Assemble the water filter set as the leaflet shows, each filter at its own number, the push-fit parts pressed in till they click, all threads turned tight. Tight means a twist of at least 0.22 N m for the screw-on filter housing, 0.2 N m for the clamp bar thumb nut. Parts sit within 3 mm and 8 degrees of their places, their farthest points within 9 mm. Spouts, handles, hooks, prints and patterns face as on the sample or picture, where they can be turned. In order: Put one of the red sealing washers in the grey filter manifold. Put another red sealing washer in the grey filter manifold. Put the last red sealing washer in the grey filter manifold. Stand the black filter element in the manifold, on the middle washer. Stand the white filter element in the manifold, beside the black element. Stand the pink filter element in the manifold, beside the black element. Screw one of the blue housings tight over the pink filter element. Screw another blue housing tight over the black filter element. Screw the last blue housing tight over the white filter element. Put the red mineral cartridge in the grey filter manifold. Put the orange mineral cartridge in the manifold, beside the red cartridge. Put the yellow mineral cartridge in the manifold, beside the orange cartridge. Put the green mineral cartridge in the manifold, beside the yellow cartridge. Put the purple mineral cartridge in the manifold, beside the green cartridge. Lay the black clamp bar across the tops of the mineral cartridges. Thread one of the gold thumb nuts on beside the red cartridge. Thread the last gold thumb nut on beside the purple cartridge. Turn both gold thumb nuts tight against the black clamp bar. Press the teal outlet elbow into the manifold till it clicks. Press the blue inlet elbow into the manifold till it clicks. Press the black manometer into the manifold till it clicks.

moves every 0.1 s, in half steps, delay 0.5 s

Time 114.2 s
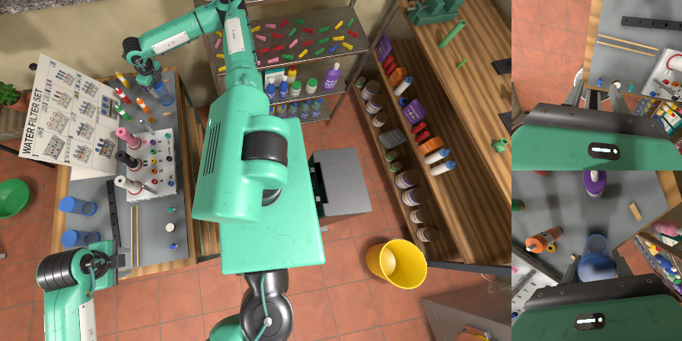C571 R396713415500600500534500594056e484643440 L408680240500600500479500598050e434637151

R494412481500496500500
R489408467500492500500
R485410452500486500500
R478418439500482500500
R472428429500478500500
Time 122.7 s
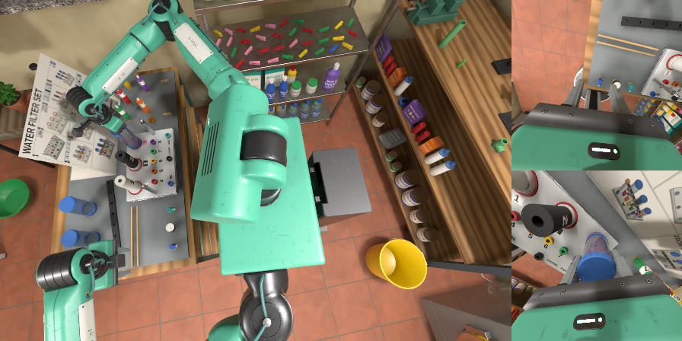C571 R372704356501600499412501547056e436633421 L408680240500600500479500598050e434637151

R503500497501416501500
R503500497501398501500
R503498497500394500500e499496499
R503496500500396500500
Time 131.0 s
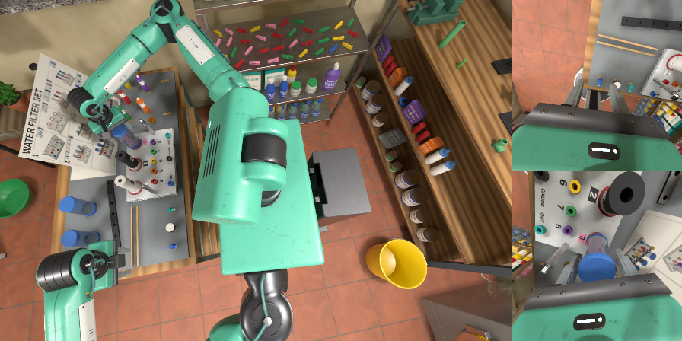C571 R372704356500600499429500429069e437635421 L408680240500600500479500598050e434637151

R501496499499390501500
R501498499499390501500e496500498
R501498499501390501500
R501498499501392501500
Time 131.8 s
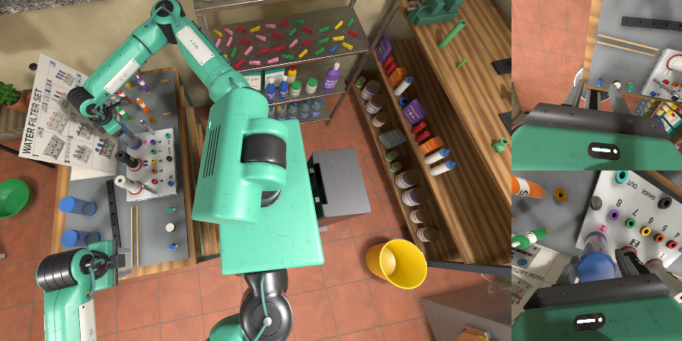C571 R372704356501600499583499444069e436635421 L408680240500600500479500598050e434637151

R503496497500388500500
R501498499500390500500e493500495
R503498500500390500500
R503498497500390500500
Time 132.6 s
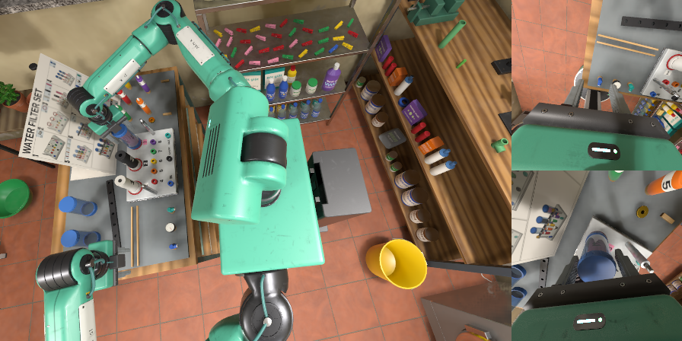C571 R372704356501600499558500582069e437636421 L408680240500600500479500598050e434637151

R501496499500462500500
hold
R503498497500500500500
R503498497500500500477
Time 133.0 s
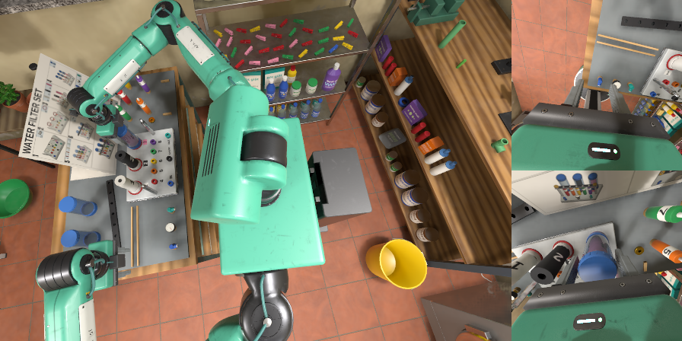C571 R372705356501600499479501598069e436636421 L408681240500600500479500598050e434637151

hold
hold
hold
hold
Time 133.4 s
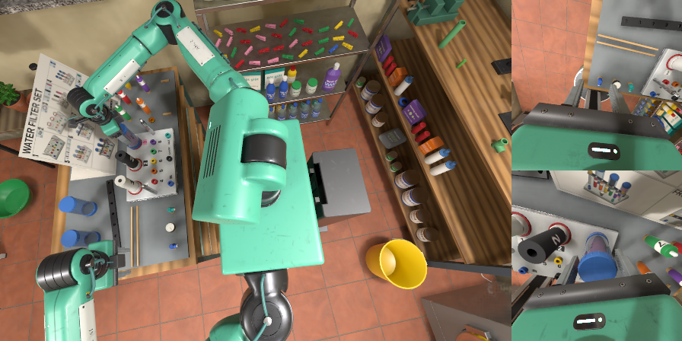C571 R372704356501600499445501583069e437637421 L408680240500600500479500598050e434638151

R506498498500528500500
R506498498500570500500
R504498496500598500500e495498497
R504498496500608500500
R504498496500610500500
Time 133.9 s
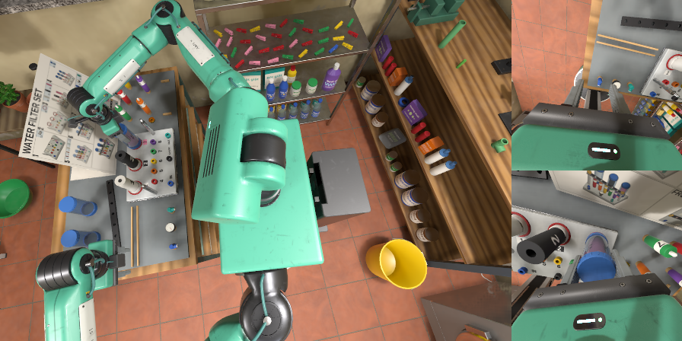C571 R372704356500600500445501583057e437637421 L408681240500600500479500598050e434638151

R504498496500608500500e499496499
R504498496500608500500
R504498496500610500500
R504498496500608500500
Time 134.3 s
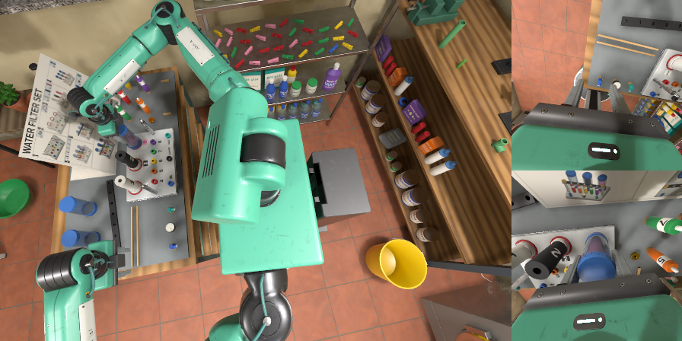C571 R372704356500600500485500599057e437637421 L408680240500600500479500598050e434637151

R504498496500608500500e493498495
R504498496500608500500
R504498496500610500500
R504498496500608500500e499494499
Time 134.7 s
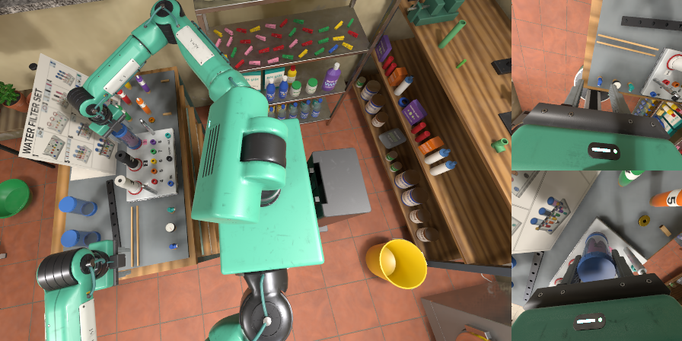C571 R372705356500600499561500579057e437636421 L408681240500600500479500598050e434638151

R504498496500610500500
R504498496500608500500
R504498496500608500500
R504498496500610500500e493498495
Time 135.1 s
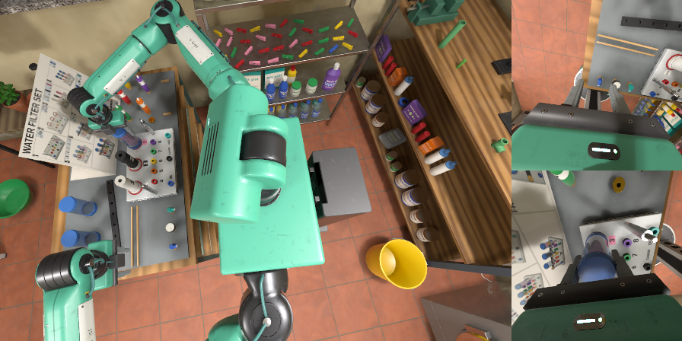C571 R372705357500600499599500511057e436636421 L408680240500600500479500598050e434637151

R504498496500608500500
R504498496500608500500
R504498496500610500500e499496499
R504498496500610500500
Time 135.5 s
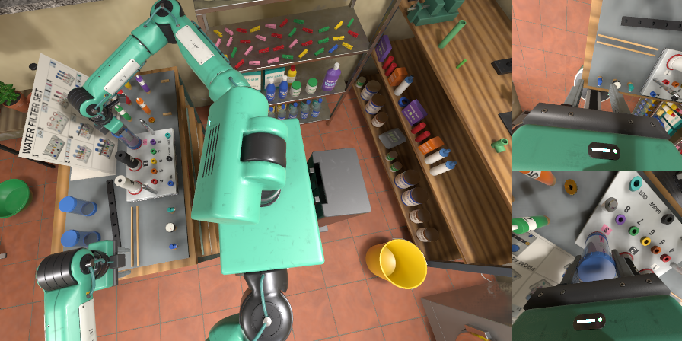C571 R372705356500600499577499436057e436636421 L408680240500600500479500598050e434637151

R504498496500610500500
R504498496500608500500
R504498496500608500500e497494497
R504498496500608500500
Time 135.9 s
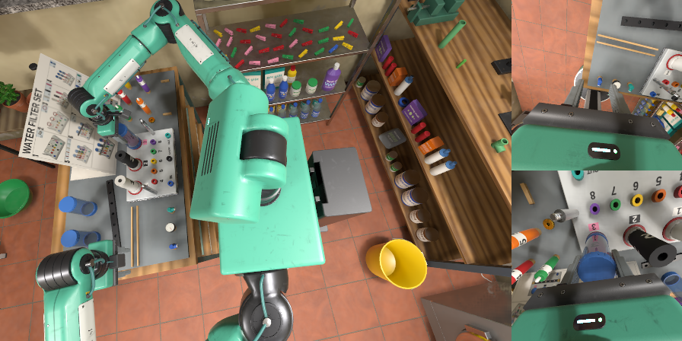C571 R372705356500600500508500400057e436636421 L408681240500600500479500598050e434637151

R504498496500608500500
R504498496500592500500
R504498496500568500500
R504498496500544500500
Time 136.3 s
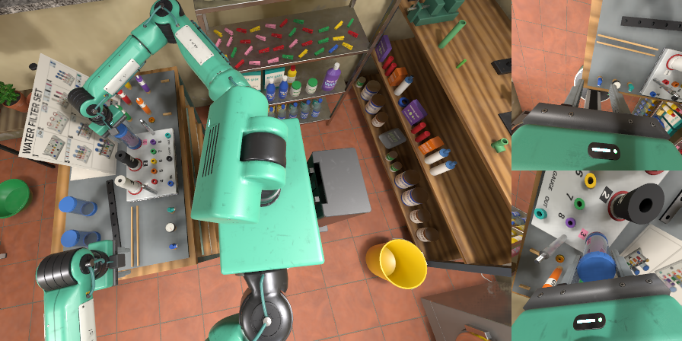C571 R372705356500600500433500426057e436635421 L408680240500600500479500598050e434637151

R504498496500532500500
R504498496500524500500
R506498498500518500500e495496497
R506498498500512500500
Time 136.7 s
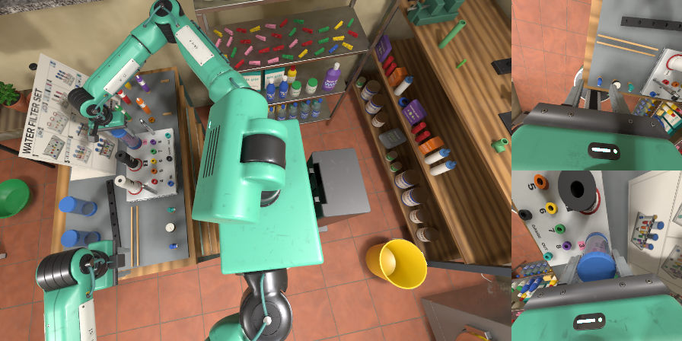C571 R372705356500600500400500492057e436635421 L408680240500600500479500598050e434638151

hold
hold
hold
R503498497500500500500
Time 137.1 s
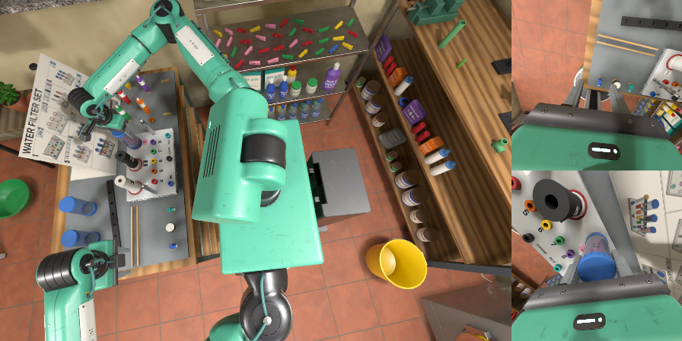C571 R372705356500600500402501519057e436635421 L408681240500600500479500598050e434637151

hold
hold
hold
hold
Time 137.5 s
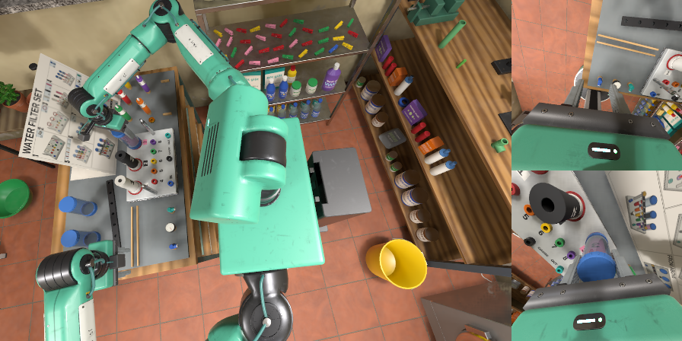C571 R372705356500600500402501522057e436635421 L408681240500600500479500598050e434637151

R504498499500500500512
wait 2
R501496499
R501488499500502500500
R503470497
R503450497
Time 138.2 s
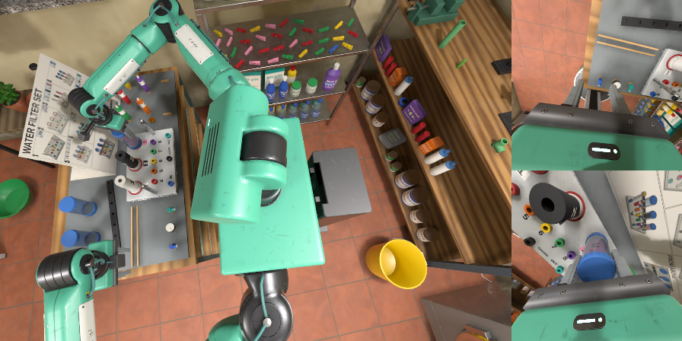C571 R372705356501600500402501521065e436635421 L408680240500600500479500598050e434637151

R502432496500498500500
R499432493500490500500
R495446486500476500500
R490464477500460500500
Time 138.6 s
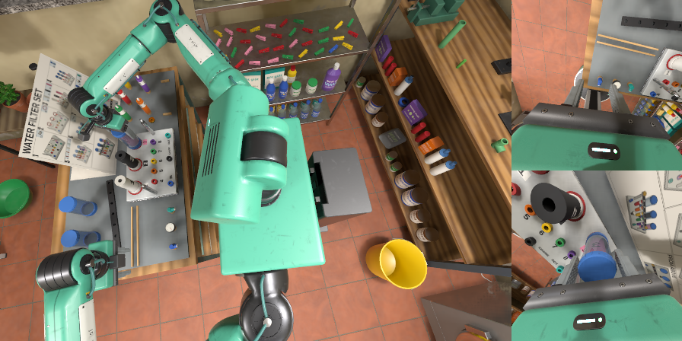C571 R372704356501600499402501522069e436634421 L408680240500600500479500598050e434637151

R485476468500444500500e472484474
R482484462501432501506
R481486458501426501500
R481490458500424500500
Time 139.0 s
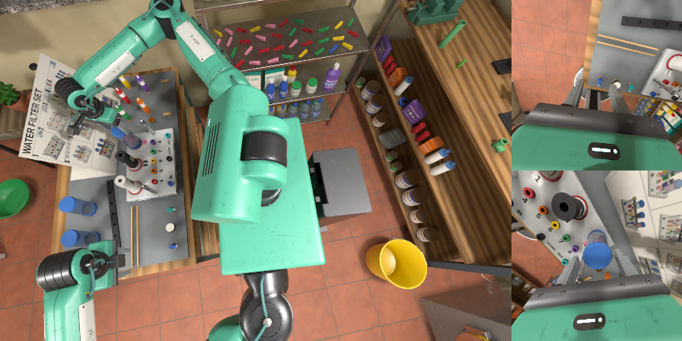C571 R372692356501600499402501519069e437631421 L408680240500600500479500598050e434637151

R480494459500424500500
R480496459500424500500
R481496461501424501500
R481496458501422501500e467494463
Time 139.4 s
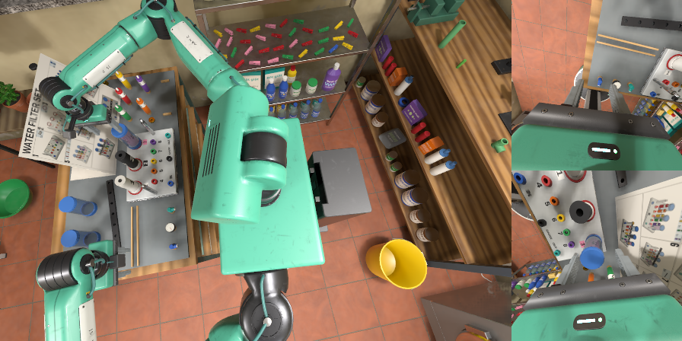C571 R368686350501600500402500480075e432628416 L408681240500600500479500598050e434637151

R481496458500422500500
R481496458500422500500
R481498458500424500500
R480498459500424500500
